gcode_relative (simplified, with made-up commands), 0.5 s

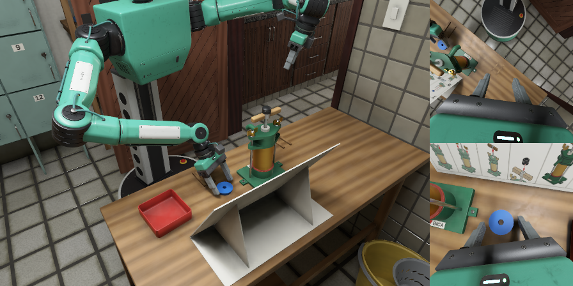R 622 -162 28, 49 9 -87, 15 -99 -1, 74. L 604 229 350, -25 -8 -96, -28 96 -1, 52. Base. Camera 1154 -719 768, -57 57 -59, 72 69 -3

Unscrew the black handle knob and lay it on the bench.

T1 G91 G1 X-28.5 Y10.0 Z79.4 A-0.4 B4.5 C-15.8 S44.3
T2 G91 G1 X51.0 Y-70.3 Z-44.1 A-12.7 B32.9 C32.1 S42.4
